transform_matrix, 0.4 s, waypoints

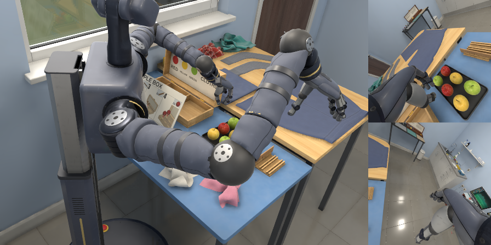R 567 -224 537, 0 0 -100, 100 0 0, 96, tips 15 -12 123, 21 106 124, 4 106 125, -13 107 122, -28 104 102. L 467 345 186, 0 1 -100, -96 -29 0, 14, tips 15 -32 124, 23 -61 125, 6 -61 125, -10 -40 66, -21 -39 60. Base. Camera 121 -965 1061, 11 79 -60, 99 -9 7
right matrix: 0.000 1.000 0.000 0.567 1.000 0.000 0.000 -0.224 0.000 0.000 -1.000 0.537; gripper: 0.096; thumb: 0.015 -0.012 0.123; index: 0.021 0.106 0.124; middle: 0.004 0.106 0.125; ring: -0.013 0.107 0.122; little: -0.028 0.104 0.102
left matrix: 0.294 -0.956 -0.005 0.467 -0.956 -0.294 0.008 0.345 -0.009 0.002 -1.000 0.186; gripper: 0.014; thumb: 0.015 -0.032 0.124; index: 0.023 -0.061 0.125; middle: 0.006 -0.061 0.125; ring: -0.010 -0.040 0.066; little: -0.021 -0.039 0.060
base: 0.000 0.000 0.000

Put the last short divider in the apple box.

right matrix: 0.000 1.000 0.000 0.568 1.000 0.000 0.000 -0.224 0.000 0.000 -1.000 0.536
left matrix: -0.149 -0.989 0.003 0.529 -0.989 0.149 0.003 0.288 -0.004 -0.003 -1.000 0.169; thumb: 0.015 -0.033 0.124
